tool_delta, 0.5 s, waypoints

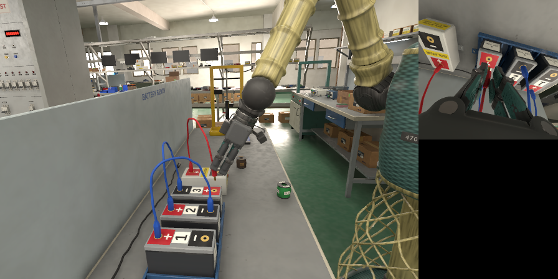R 22 274 628, -45 89 6, -17 -1 -99, 15. Base. Camera 460, -1 29 96, 100 4 0

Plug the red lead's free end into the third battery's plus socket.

R505500516505493501485 B500500500
